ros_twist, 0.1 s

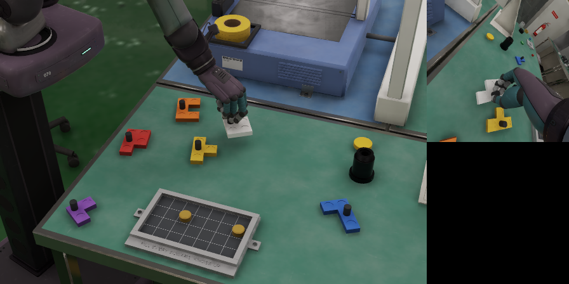R 454 242 76, 0 0 -100, 99 12 0, 7, tips 15 37 125, 23 59 123, 4 59 122, -10 40 66, -21 39 60. Base. Camera 1142 -744 980, -46 62 -63, 81 59 -2

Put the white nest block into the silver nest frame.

twist: {linear: {x: 0.119, y: -0.200, z: 0.013}, angular: {x: 0.02, y: 0.00, z: -0.43}}
gripper: {position: 0.000}
thumb: {thumb_x: 0.000, thumb_y: 0.000, thumb_z: 0.000}
index: {index_x: 0.000, index_y: 0.000, index_z: 0.000}
middle: {middle_x: 0.000, middle_y: 0.000, middle_z: 0.000}
ring: {ring_x: 0.000, ring_y: 0.000, ring_z: 0.000}
little: {little_x: 0.000, little_y: 0.000, little_z: 0.000}
cmd_vel: {linear: {x: 0.000, y: 0.000}, angular: {z: 0.00}}
